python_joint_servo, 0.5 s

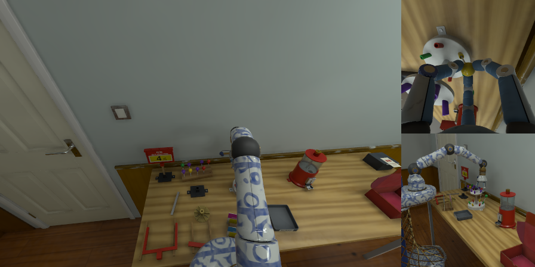R joints 8 58 -10 64 2 63 21, 612 -157 123, -12 -8 -99, 81 -58 -5, 17, tips 0 -17 145, 14 8 145, -14 9 145. Torso joints 586. Base. Camera 27 141 845, 80 -9 -59, -12 -99 0
arm.servo_j([0.143, 1.019, -0.167, 1.121, 0.034, 1.107, 0.366])
arm.gripper.move(0.017)
arm.move_thumb(0.000, -0.017, 0.145)
arm.move_index(0.014, 0.008, 0.145)
arm.move_middle(-0.014, 0.009, 0.145)
torso.move(0.586)
base.move(0.000, 0.000, 0.000)

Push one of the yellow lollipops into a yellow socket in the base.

arm.servo_j([0.154, 1.037, -0.165, 1.158, 0.035, 1.054, 0.357])
arm.gripper.move(0.022)
arm.move_thumb(0.000, 0.012, 0.126)
arm.move_index(-0.020, -0.013, 0.116)
arm.move_middle(0.019, -0.012, 0.116)
